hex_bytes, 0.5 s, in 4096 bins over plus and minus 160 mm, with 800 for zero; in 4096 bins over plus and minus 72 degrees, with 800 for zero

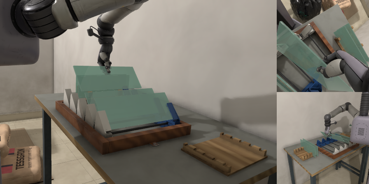R -115 138 955, 41 75 -53, -41 66 62, 0, tips 11 33 103, 21 42 105, 5 44 104, -8 36 47. Base. Camera 1113, 2 22 98, 100 -7 0

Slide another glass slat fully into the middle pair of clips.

81382A864800800800FFF800800800800800800800800800800800800800800800
